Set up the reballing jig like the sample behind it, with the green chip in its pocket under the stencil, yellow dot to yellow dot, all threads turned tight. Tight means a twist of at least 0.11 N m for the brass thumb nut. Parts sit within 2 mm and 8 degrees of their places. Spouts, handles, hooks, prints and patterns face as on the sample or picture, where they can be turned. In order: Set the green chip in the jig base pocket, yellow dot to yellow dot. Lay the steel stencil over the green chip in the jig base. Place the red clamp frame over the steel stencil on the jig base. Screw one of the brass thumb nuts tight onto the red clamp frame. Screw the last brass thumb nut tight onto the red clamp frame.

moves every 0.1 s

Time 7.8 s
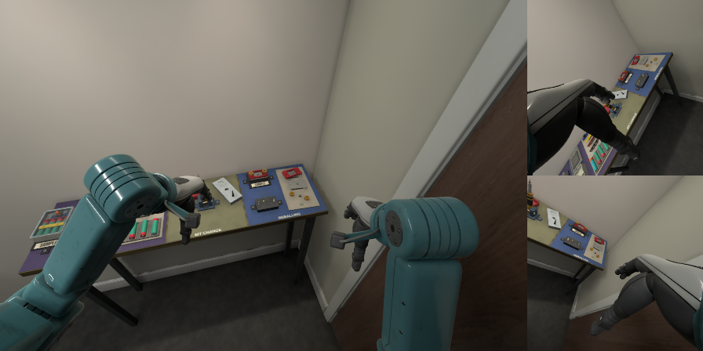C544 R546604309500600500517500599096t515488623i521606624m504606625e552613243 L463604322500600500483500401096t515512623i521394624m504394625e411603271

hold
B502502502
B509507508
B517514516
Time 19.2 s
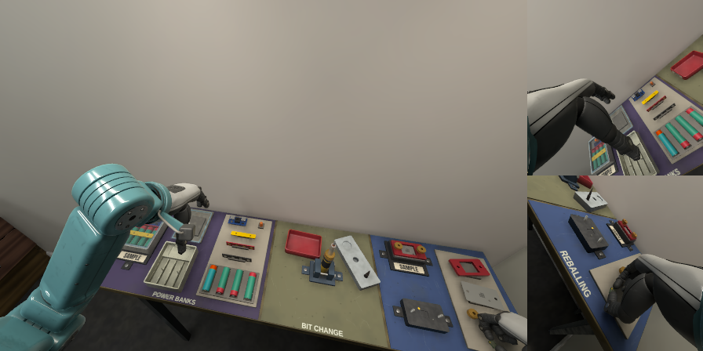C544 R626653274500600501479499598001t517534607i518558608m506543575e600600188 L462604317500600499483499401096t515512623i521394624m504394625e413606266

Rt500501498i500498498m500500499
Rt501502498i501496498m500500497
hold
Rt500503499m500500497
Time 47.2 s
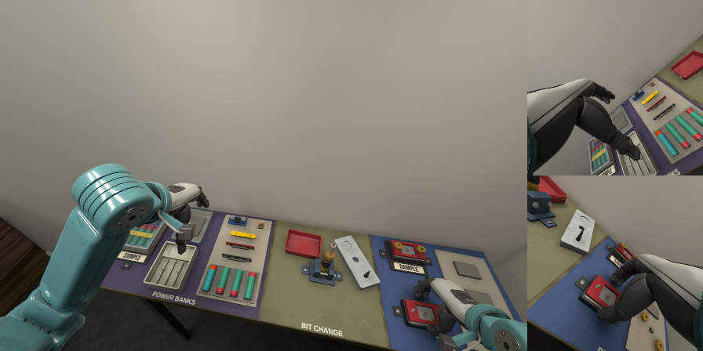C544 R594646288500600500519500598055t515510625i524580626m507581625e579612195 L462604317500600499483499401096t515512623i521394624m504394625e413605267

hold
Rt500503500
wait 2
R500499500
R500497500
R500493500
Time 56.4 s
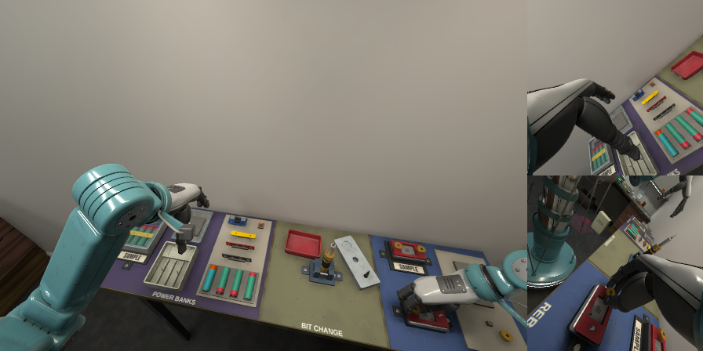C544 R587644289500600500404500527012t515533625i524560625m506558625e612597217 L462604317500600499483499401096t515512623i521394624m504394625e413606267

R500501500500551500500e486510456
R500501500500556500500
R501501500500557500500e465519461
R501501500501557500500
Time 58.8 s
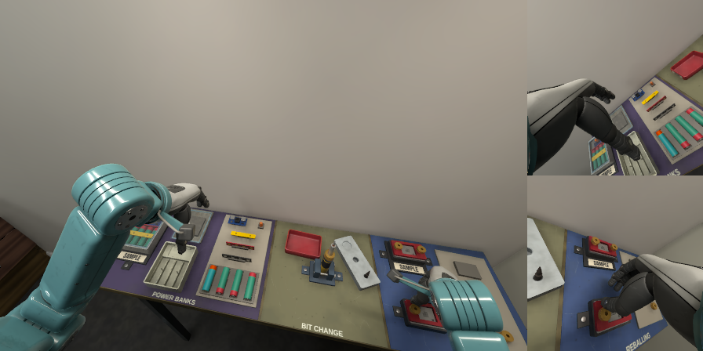C544 R593644295500600500576500565025t518528623i524568625m506568625e577615208 L462604317500600499483499401096t515512623i521394624m504394625e413605266

R505501490500496500500
R501501488500496500500t494492501
R496502488499496500500t495490502
R492502490499496500500t497488502
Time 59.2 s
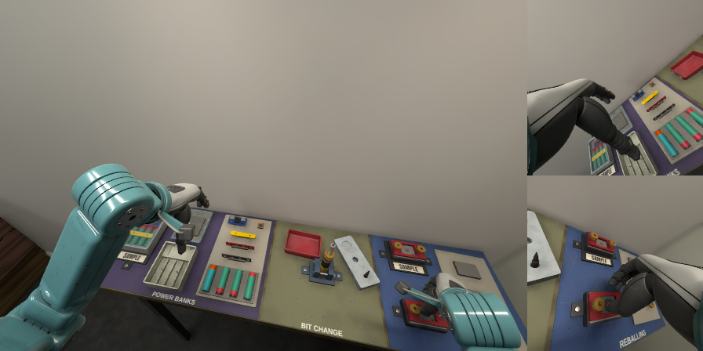C544 R593644291500600500573500568029t512525624i524569626m506569625e579614203 L462604317500600499483499401096t515512623i521394624m504394625e412606267

R489502493500496500500t500489502
R488501498500496500500t502493501
R488500501500496500500t503497500
R491500505500497500500t503505500
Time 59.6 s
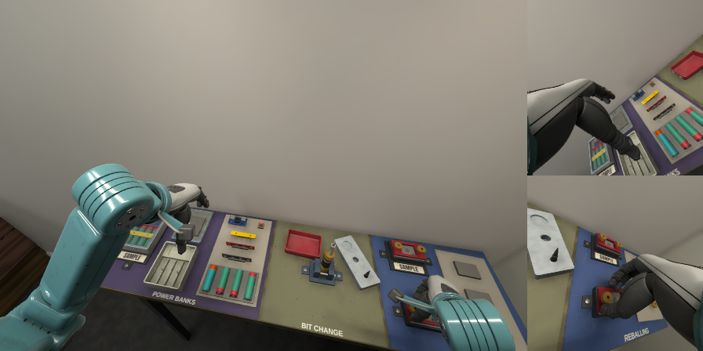C544 R588644290500600500569500572037t513517625i524569626m506569625e579614201 L462604317500600499483499401096t515512623i521394624m504394625e413605266

R493500508500497500500t502507500
R496500510500496500500
R500500511500496500500t501505499
R504500511500497500500t501505499
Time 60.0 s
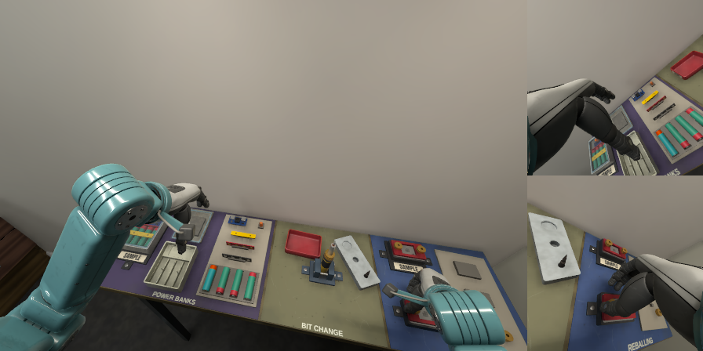C544 R587644294500600500566500576034t516520625i524569626m506569625e579614204 L462604317500600499483499401096t515512623i521394624m504394625e413605267

R507500509500497500500t501506499
R510500505500497500500t499506499
R512500501500496500500t498505499
R511500496500496500500t497504499
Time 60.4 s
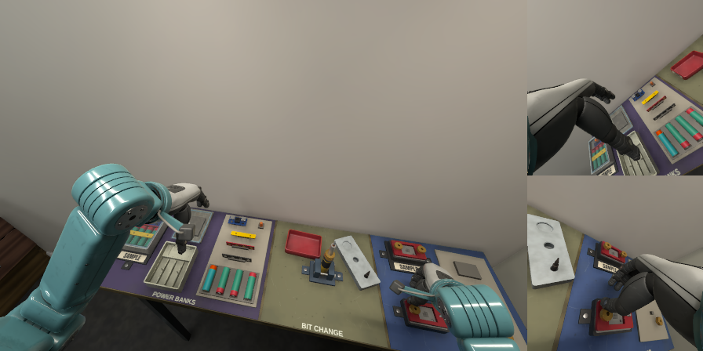C544 R591644296500600500562500579026t518528624i524569626m506569625e582614206 L462604317500600499483499401096t515512623i521394624m504394625e413605266

R509501493500496500500t496501500
R505501490500497500500t495498500
R502501489500497500500t496496501
R497502489500496500500t497493501e507495487
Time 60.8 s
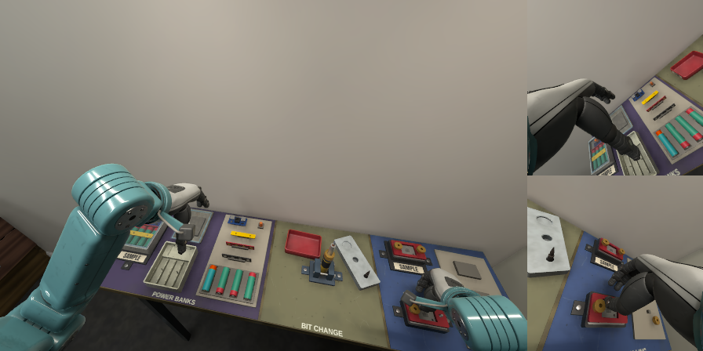C544 R593644293500600501558499581023t513532623i524569626m506569625e585612202 L462604317500600499483499401096t515512623i521394624m504394625e413605266

R493502490500496500500t499491502
R490502492499497501500t500490502
R488501496499497501500t502491502
R487500501500496500500t504493501
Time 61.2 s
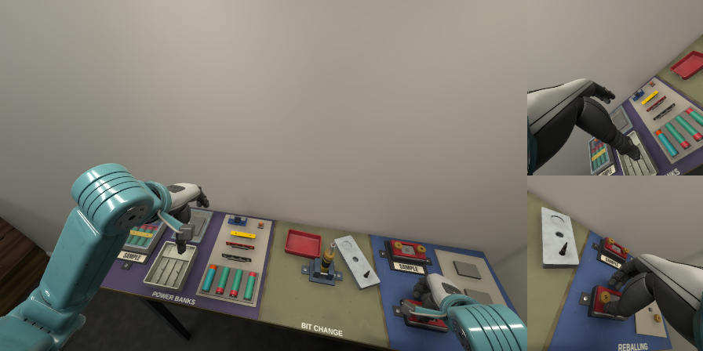C544 R589644290500600500554500584033t511522625i524569626m506569625e586611199 L462604317500600499483499401096t515512623i521394624m504394625e413605267

R488500505500496500500t506497501
R492500508500497500500t505500500
R495501509500497500500t504502500
R498500507t501504499
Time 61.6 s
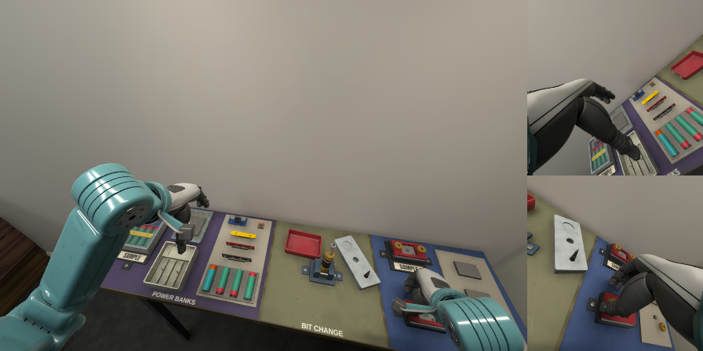C544 R586644293500600500550500587034t516520625i524569626m506569625e586612201 L462604317500600499483499401096t515512623i521394624m504394625e413605267

Rt500504499
Rt499505499
Rt499505499
R501500501
R503500504500499500500t498505500
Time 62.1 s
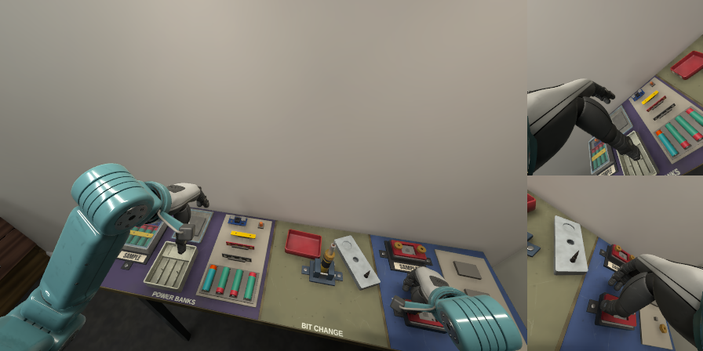C544 R586644294500600500549500587031t517523624i524569626m506569625e586612202 L462604317500600499483499401096t515512623i521394624m504394625e413605267

R505500508500497500500
R507500508500496500500
R510500505500497500500t497504499
R511500500500497500500
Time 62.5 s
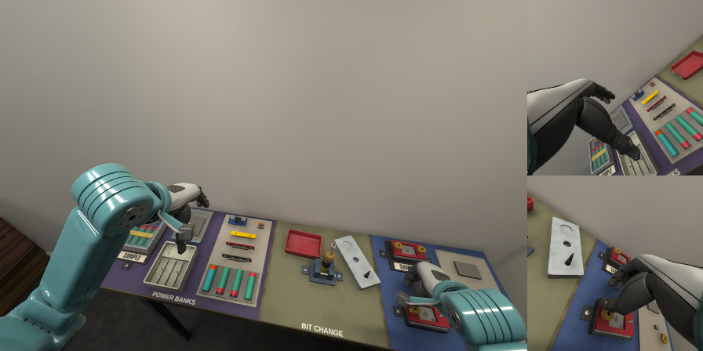C544 R589644297500600500546500589026t517528624i524569626m506569625e588611204 L462604317500600499483499401096t515512623i521394624m504394625e413605267

R511501497500496500500t496500499
R508501493500496500500t496498500
R505501490500496500500t496496501
R500501489500497500500t497494501
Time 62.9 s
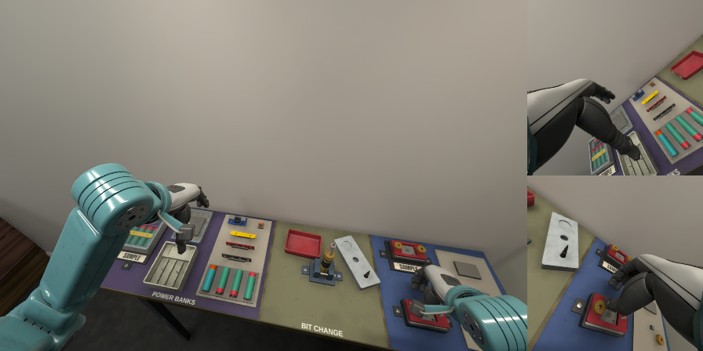C544 R592644294500600500541499591024t513530623i524569626m506569625e592609201 L462604317500600499483499401096t515512623i521394624m504394625e413605267

R497501489499497500500t499493501
R493501490500496501500t501492501
R490501493500496501500t502492501
R488501497500497500500t504494501
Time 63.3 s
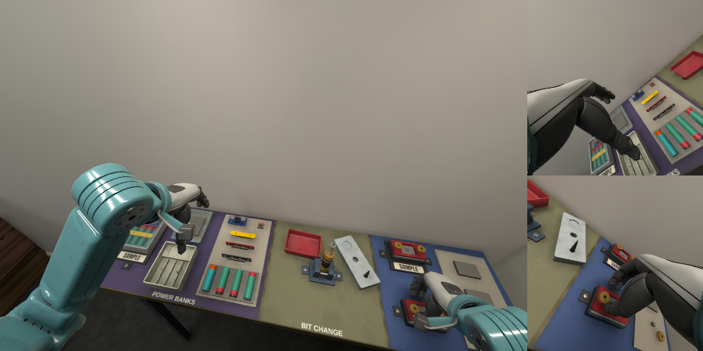C544 R589644291500600500536500593032t510522624i524569626m506569625e593607197 L462604317500600499483499401096t515512623i521394624m504394625e413605267

R487500501500497500500t505497501
R488500505500497500500t506499501
R491500508500497500500t506502500
R496500510500497500500
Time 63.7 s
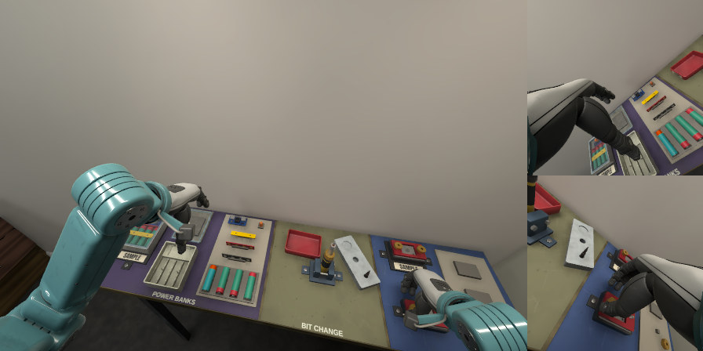C544 R585644293500600500532500595034t517520625i524569626m506569625e592608199 L462604317500600499483499401096t515512623i521394624m504394625e413605267

R499500510500496500500t502504500
R503500510500496500500t499504500
R507500508500497500500
R509500505500497500500t497503499
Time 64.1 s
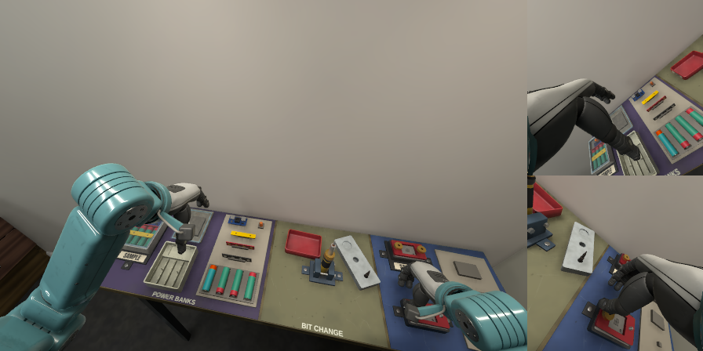C544 R586644297500600500527500596031t519523625i524569626m506569625e594608203 L462604317500600499483499401096t515512623i521394624m504394625e413605267

R512500501500497500500t496503499
R514501498500496500500t494502499
R514501495500496500500t493499500
R511501489500497500500t495497501
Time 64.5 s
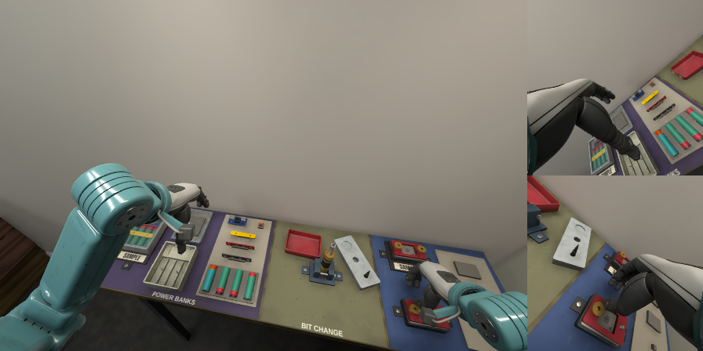C544 R591644296500600500522500598027t514527624i524569626m506569625e598606202 L462604317500600499483499401096t515512623i521394624m504394625e413605267

R507501485500497500500t498497501
R499500484500496500500t501498500
R491500485500496500500t502499500
R485500489500497500500
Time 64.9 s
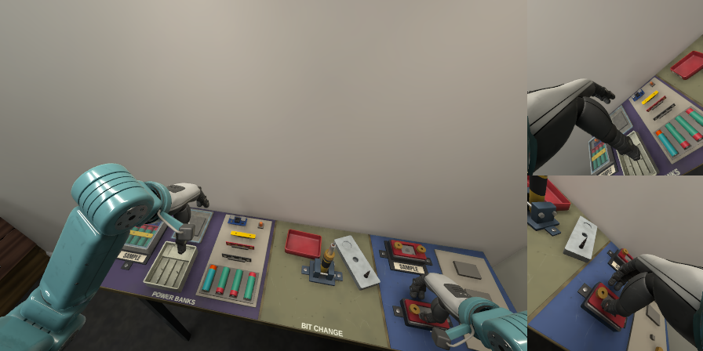C544 R590644290500600500517500599029t514525624i524569626m506569625e600602195 L462604317500600499483499401096t515512623i521394624m504394625e413605267

R483500493500497500500
R489500496
hold
hold
Rt501503500i500496500m500498501
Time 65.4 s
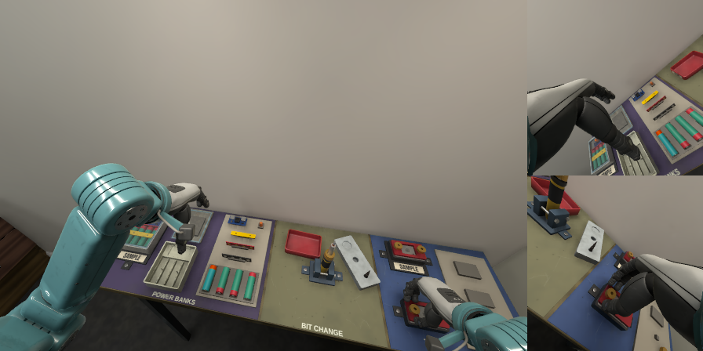C544 R586644288500600500515500599030t515525624i524569626m506569625e599603193 L462604317500600499483499401096t515512623i521394624m504394625e413605267

Rt501505500i500494500m500496501
Ri500498500m500495500
Rt500504500m500494500
Rt500504500m500494500
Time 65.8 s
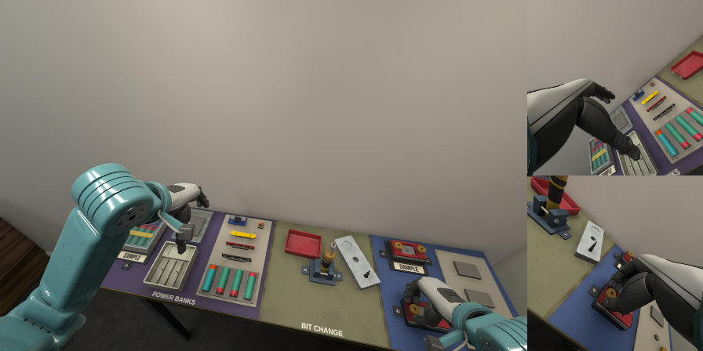C544 R586644288500600500515500599020t515529624i524565626m506564626e599603193 L462604317500600499483499401096t515512623i521394624m504394625e413605267

Rt500504500m500495500
Rt500502500m500494500
Rt500509497i499494498m500495497
Rt502520493i499488497m500491495
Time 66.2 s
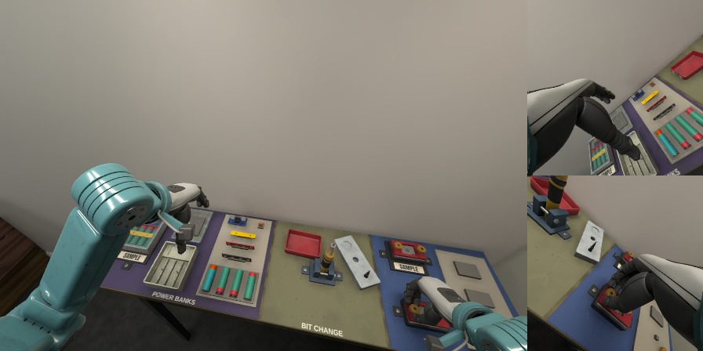C544 R586644288500600500515500599014t516532624i523562625m506560626e599603193 L462604317500600499483499401096t515512623i521394624m504394625e413605267

Rt503528488i498486495m499487492
R500500500i499490497m499487494
R500500500500504500500i498490497m499487494
R500501501500510500500t502525490
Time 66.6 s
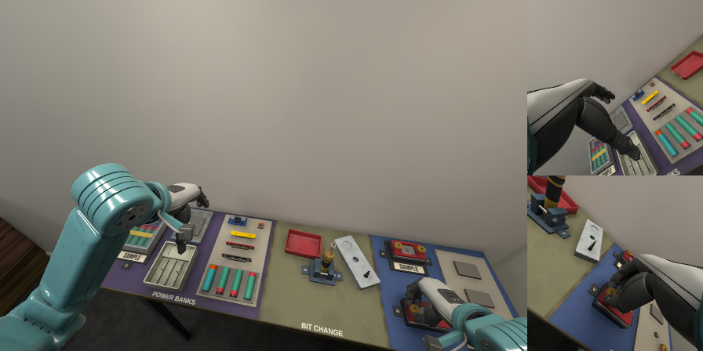C544 R586644288500600500519500598010t516535623i523560625m506560625e598603193 L462604317500600499483499401096t515512623i521394624m504394625e413605267

R499501501500521500500
R500501501500532500500
R500501501500541500500
R500501500500545500500e446522524
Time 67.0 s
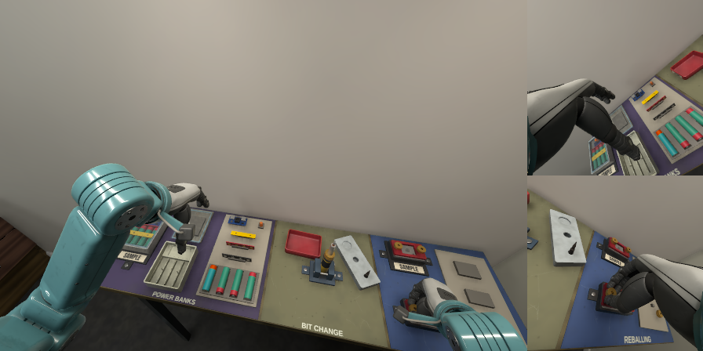C544 R586644288500600500562500578010t514534624i523559624m506560625e581612196 L462604317500600499483499401096t515512623i521394624m504394625e413605267

R500501500499544500500e465514528
R500501500499541500500e486508531
R500501500500536500500e497505529
R500501499500530499500e494504526
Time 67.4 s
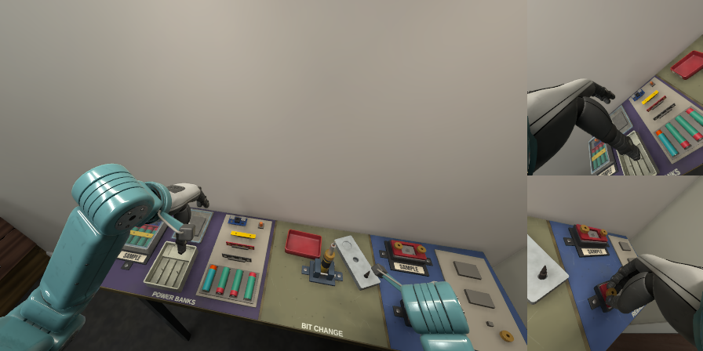C544 R586644288500600501594500533010t512535623i523559624m506560625e572616208 L462604317500600499483499401096t515512623i521394624m504394625e413605266

R500501499499524500500
R500501499499519500500t508525490i498491496m499485493
R501501499500515500500
R501501498500512500500
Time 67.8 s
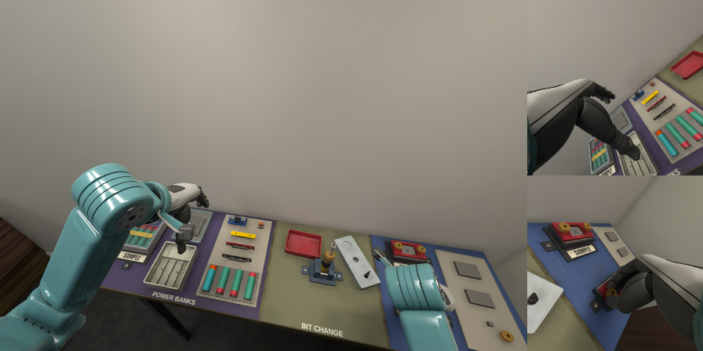C544 R586644288501600501600499508010t511535623i523559624m505560625e567617215 L462604317500600499483499401096t515512623i521394624m504394625e413605267

R500501498499508501500
Rt510525490
hold
R500501498500500500500
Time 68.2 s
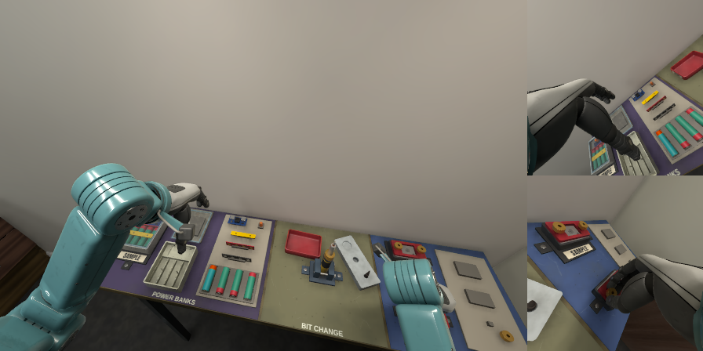C544 R586644288500600500600500503010t512535623i523559624m505560625e565618217 L462604317500600499483499401096t515512623i521394624m504394625e413605267

hold
R501501498500499500500t508519493i498492497m501489495
R501500498500494501500t503506498i499497499m500496498
R500500498499488501500t500499500i500501500m499500500
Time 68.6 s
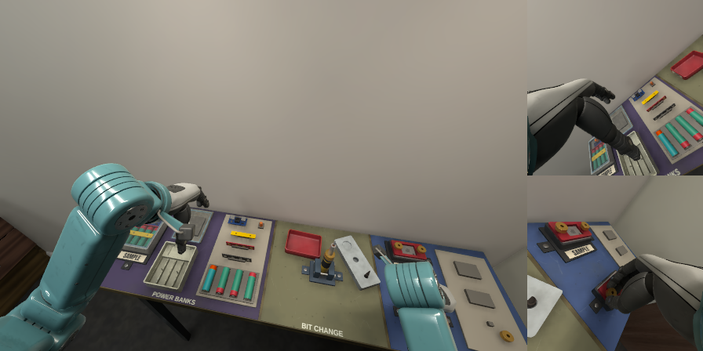C544 R586644288500600500600500508011t512534623i524560624m505561625e566618216 L462604317500600499483499401096t515512623i521394624m504394625e413605266

R500500499499482500500t500499500i500501500m499501500
R500500499500477500500t500499500i500502500m500502500e523496480
R501500499500469500500t500498500i500502500m500503500
R501500499500463500500t500497500i500503500m500504500
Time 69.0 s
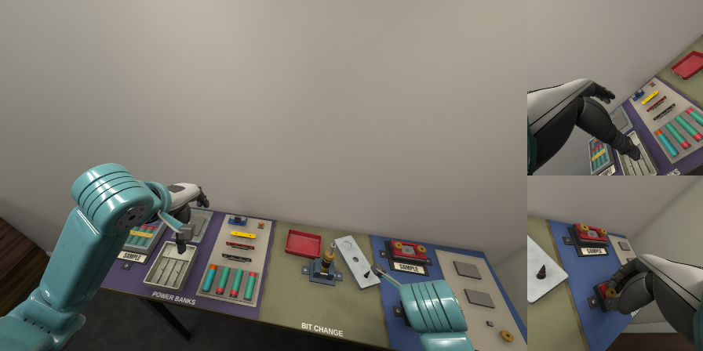C544 R586644288501600500590500544017t512531624i524562624m504563625e575616209 L462604317500600499483499401096t515512623i521394624m504394625e413605267

R500499499500459501500i500503500
R500499500500459501500i500501500m500501500e546478473
R500499500501465501500t500498500i500499500
R499499500501473501500t502498500i500500501m501500500
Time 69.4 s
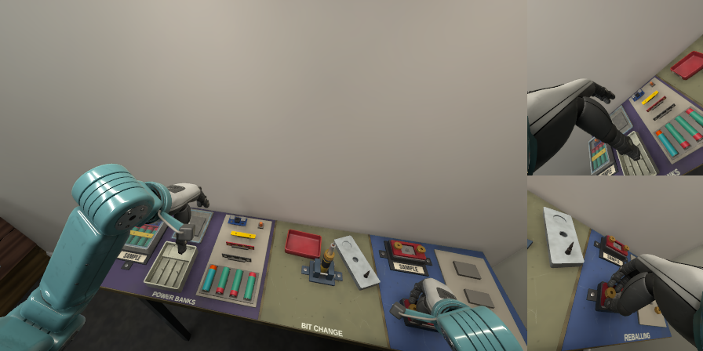C544 R586644288500600500555500583020t512529624i524563624m504565625e592608198 L462604317500600499483499401096t515512623i521394624m504394625e413606266

R499499500501485501500m501501500
R499500501500494500500i500502500m501501500
Rt501499501i500502500m501501500
R500500500t502501501i500498500m501498500
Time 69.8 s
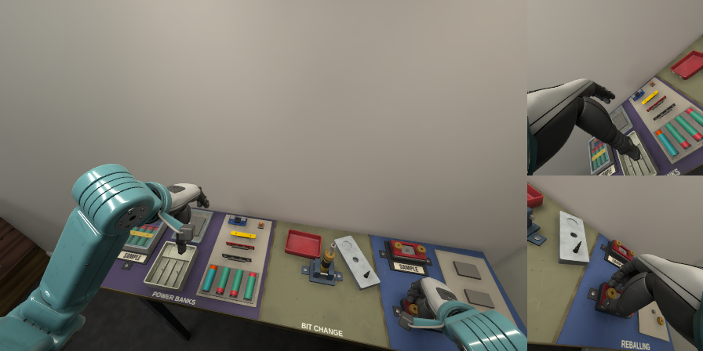C544 R586644288500600500547500588024t514527624i524565625m506566625e596605197 L462604317500600499483499401096t515512623i521394624m504394625e413606266

Rt501504500m501495500
Rt501505500i500496500
Rt500505500i500496500m500495500
Rt500504500i500496500m500499500
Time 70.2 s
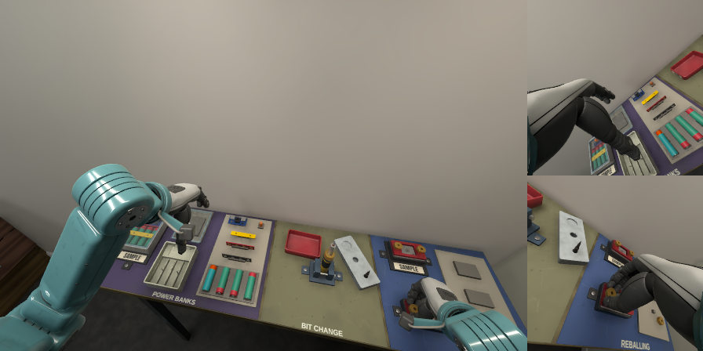C544 R586644288500600500547500588015t515532624i524561625m506562626e596605197 L462604317500600499483499401096t515512623i521394624m504394625e413605266

Rt500499500i500496500
Rt501505498i499498499m500496498
Rt502516495i499494497m499491496
R500500500500501500500t502521493i498492497m499489496
R500501500500504500500t502519493
